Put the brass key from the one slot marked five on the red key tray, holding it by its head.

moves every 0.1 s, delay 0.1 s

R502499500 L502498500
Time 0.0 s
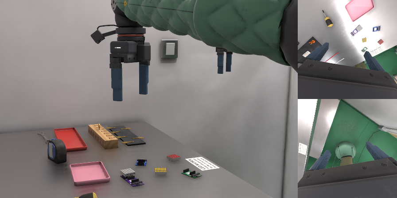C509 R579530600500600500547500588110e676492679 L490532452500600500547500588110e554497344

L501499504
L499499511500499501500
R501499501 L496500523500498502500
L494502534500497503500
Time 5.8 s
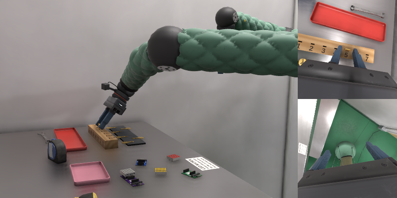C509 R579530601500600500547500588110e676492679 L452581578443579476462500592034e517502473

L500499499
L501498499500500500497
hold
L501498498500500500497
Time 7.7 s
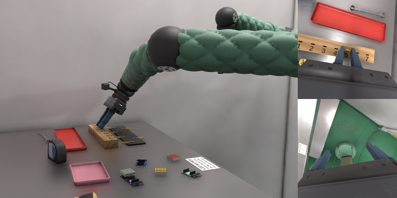C509 R579530601500600500547500588110e676492679 L452581578443579476462501592020e517502473

L501486499e502499509
L501484498e502496509
L501484498501499499500
L500487498504497498500
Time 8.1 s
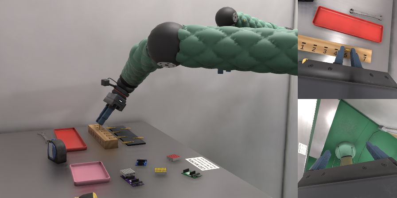C509 R580530601500600500547500588110e676492679 L452576578443579476461500592020e517498472

L498489498506494496500
L496490496509492494500
L495490494511491493500
L493492493512489493500
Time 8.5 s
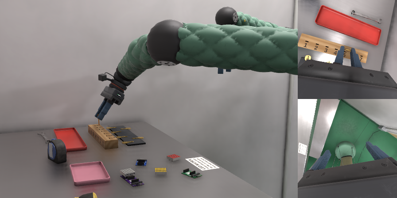C509 R579530601500600500547500588110e676492679 L451571577452585480452494588020e516499468

L493494493512489493500
L491494492513489492500e498513497
L490494492513490492500e498511497
L491496493513490492500
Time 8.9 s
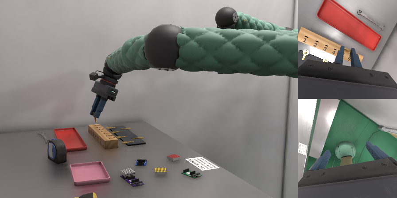C509 R579530600500600500547500588110e676492679 L447569575466594491436484575020e515502462

L491497491513489492500
L491499491512489493500
L489498492512489493500
L490499491513489492500
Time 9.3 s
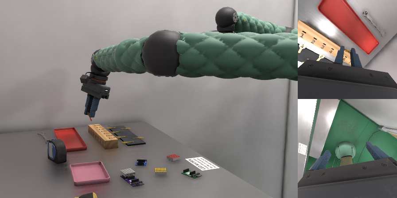C509 R579530600500600500547500588110e676492679 L442569571478597504422480559020e514507456

L490499492513490492500
L489500491513490492500
L490502491513489492500e500515496
L490502491513489493500
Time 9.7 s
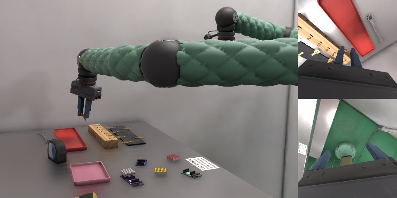C509 R579530600500600500547500588110e676492679 L438569569487597519412480544020e513512449

L490502492512489493500
L490504492513489492500
L490505492513489492500
L490507491513489492500
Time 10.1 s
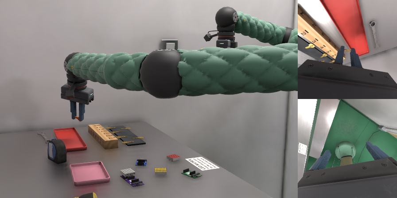C509 R579530600500600500547500588110e676492679 L433571565493593535404484525020e513519443

L491508493513489492500
L492510493512490493500
L494511494512490493500
L495514495511490493500
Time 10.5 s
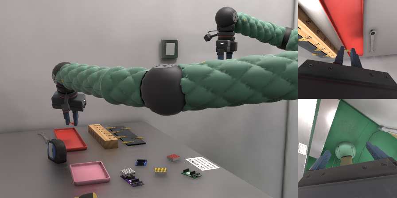C509 R579530600500600500547500588110e676492679 L428577562497585553400494504020e514528437

L497514496509493495500e503519503
L499510498507495497500
L500505499504497498500
L501503499
